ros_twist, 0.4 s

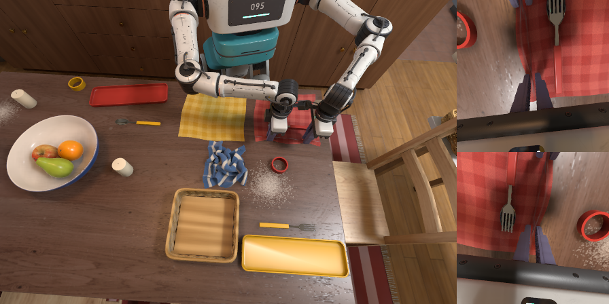R 499 -10 13, 0 0 -100, 96 -30 0, 11. L 545 130 13, 0 0 -100, -96 29 0, 11. Base. Camera 866 -285 754, -41 12 -90, 24 97 2

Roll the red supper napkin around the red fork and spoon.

right_twist: {linear: {x: -0.011, y: 0.004, z: 0.000}, angular: {x: 0.00, y: -0.01, z: 0.00}}
right_gripper: {position: 0.005}
left_twist: {linear: {x: -0.009, y: 0.003, z: 0.000}, angular: {x: 0.00, y: -0.01, z: 0.00}}
left_gripper: {position: 0.005}
cmd_vel: {linear: {x: 0.000, y: 0.000}, angular: {z: 0.000}}
